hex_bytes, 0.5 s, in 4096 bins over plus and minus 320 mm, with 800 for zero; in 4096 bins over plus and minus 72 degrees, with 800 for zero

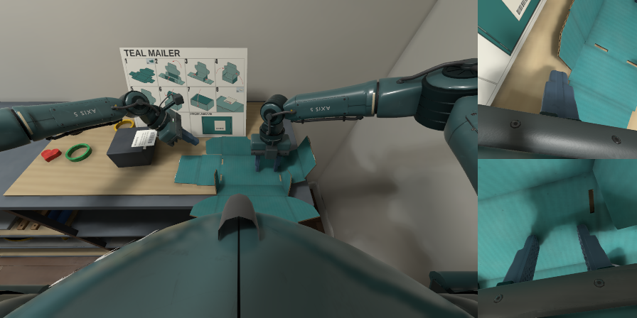R 91 484 346, 0 99 -15, 100 0 -2, 50. L -152 446 430, 59 80 14, 23 -1 -97, 0. Base. Head 0 52. Camera 508, 0 79 62, 100 0 0

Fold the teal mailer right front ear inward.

8008008008008008008CA8B98938A180E8057E8FFF800800800800800
